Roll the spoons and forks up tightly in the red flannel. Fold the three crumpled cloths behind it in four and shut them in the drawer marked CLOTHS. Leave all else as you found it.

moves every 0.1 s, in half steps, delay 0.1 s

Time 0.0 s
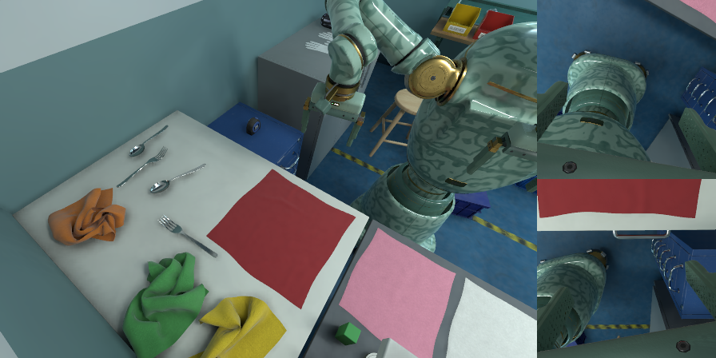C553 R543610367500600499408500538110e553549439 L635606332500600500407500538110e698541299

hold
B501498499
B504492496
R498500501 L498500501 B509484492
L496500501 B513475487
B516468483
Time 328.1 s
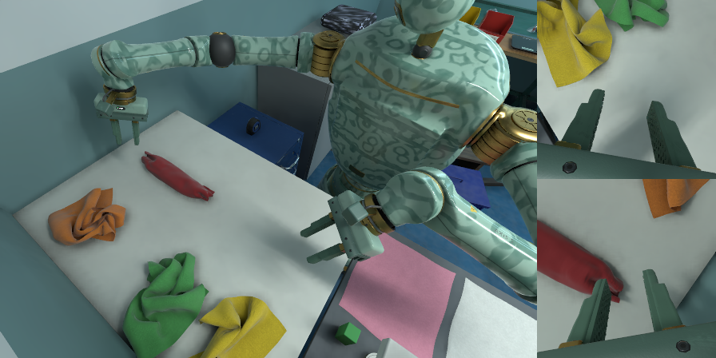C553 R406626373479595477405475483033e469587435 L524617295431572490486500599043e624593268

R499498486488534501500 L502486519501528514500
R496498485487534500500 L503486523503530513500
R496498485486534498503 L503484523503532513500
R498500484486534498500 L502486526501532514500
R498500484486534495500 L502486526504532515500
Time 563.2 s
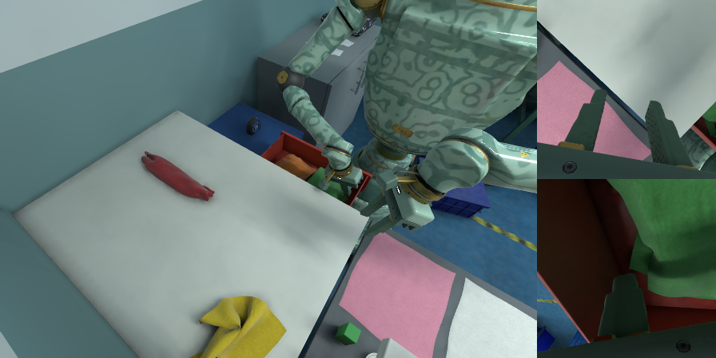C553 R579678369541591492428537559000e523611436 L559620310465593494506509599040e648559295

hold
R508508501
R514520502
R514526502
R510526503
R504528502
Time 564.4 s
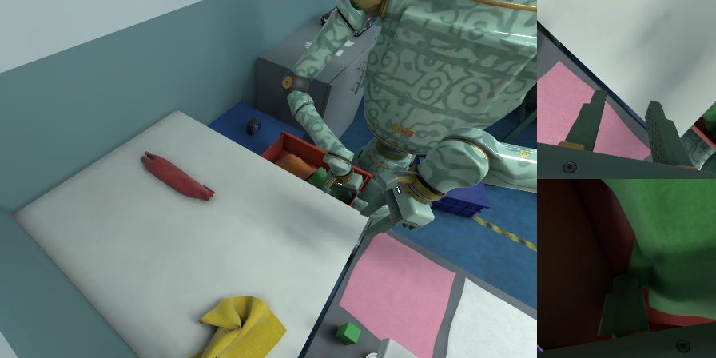C553 R582686369541591491428538559000e527614436 L559620310465593494506509599040e648559295

R510502520503500500500
R515502526504500499500
R516502528506500498500
R515502529505500496500
R514502527505500496500
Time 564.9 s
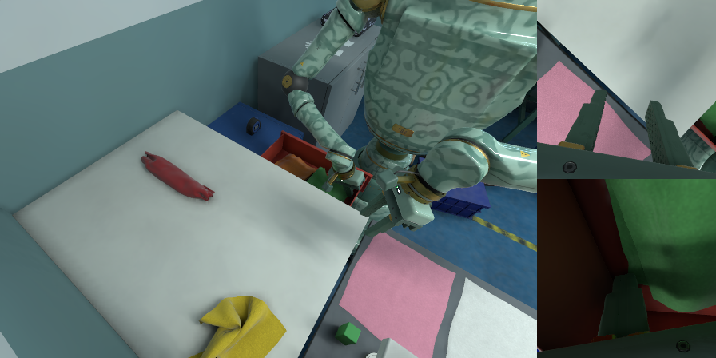C553 R585686374541591493429537560000e527615438 L559620310465593494506509599040e648559295

R510502520
hold
R501502504502500499500
hold
hold
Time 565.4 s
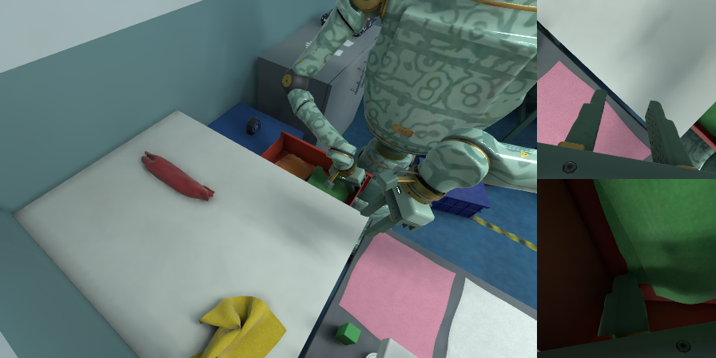C553 R586686377543590495429537560000e527615440 L559620310465593494506509599040e648559295

hold
R500486503
R497466502
R493444501501500502500
R484432502502500503510
R474430502502498506508
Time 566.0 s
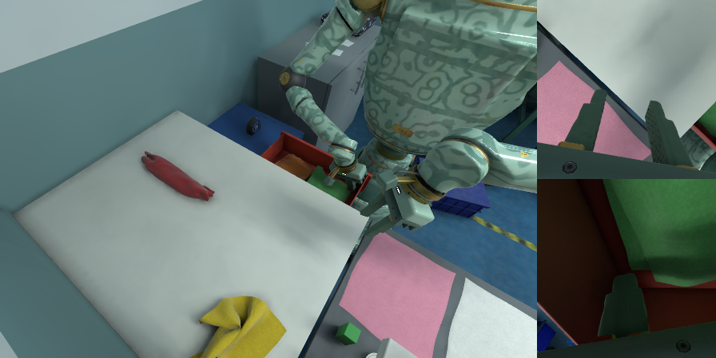C553 R585679377543590495429537561000e524613440 L559620310465593494506509599040e648559295

R462432504503498508500
R455434504505498506503
R451438505506498508511
R449442506506498508500
R446444506508498507506
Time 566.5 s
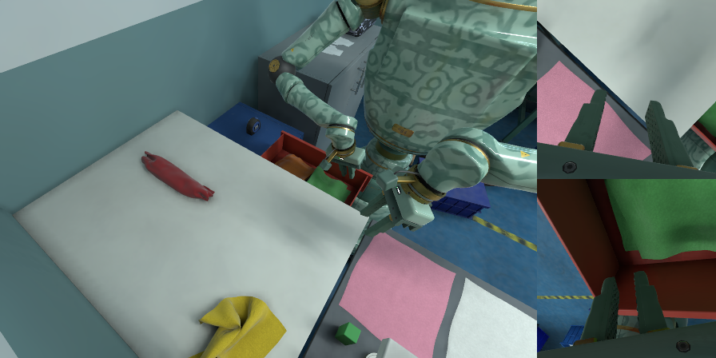C553 R575661378537593498426531561017e514604440 L559620310465593494506509599040e648559295

R442446507509496508500
R441448508511496507505
R445456507509498505500
R452466507509498505500
R464476505506498505500
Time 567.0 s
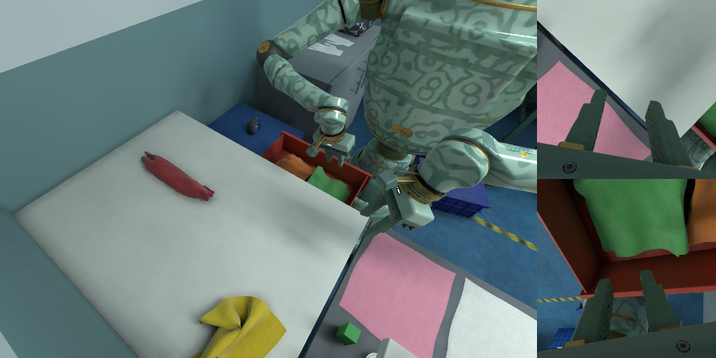C553 R561648380531595505423522561028e505592439 L559620310465593494506509599040e648559295

R474484505505498504500
R487490503
R496496501501500502503
R500500500
hold
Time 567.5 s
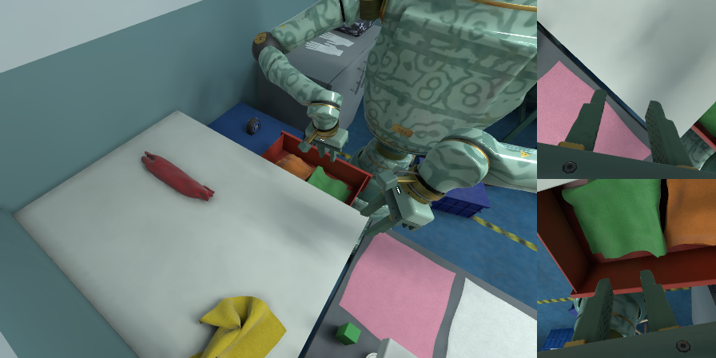C553 R555644381528596509422517560030e503587439 L559620310465593494506509599040e648559295

hold
hold
R486484495498500504500 L514494492
R469468489495498509500 L528490481
R452456477489498516500 L542484470
R440450465486498521500 L551482465
